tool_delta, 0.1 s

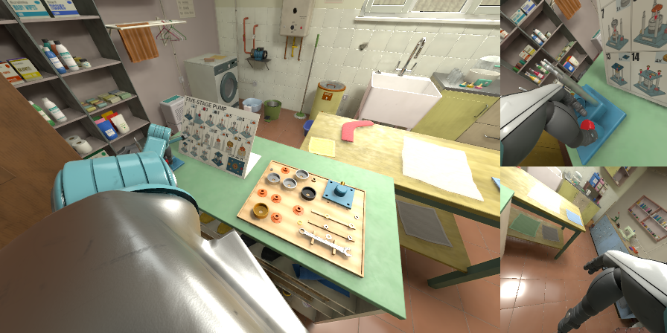R 535 316 -241, 0 100 0, 92 0 39, 96, tips 15 -12 123, 21 106 124, 4 106 125. L -391 534 588, 0 100 0, 73 0 -69, 19, tips 15 -23 124, 15 -71 126, 7 -44 74. Base. Head 53 45. Camera 1458, 0 70 71, 100 0 0

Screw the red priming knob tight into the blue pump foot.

R500499500 L486494500500500500499t500501500i500502500m500500499 B500500500
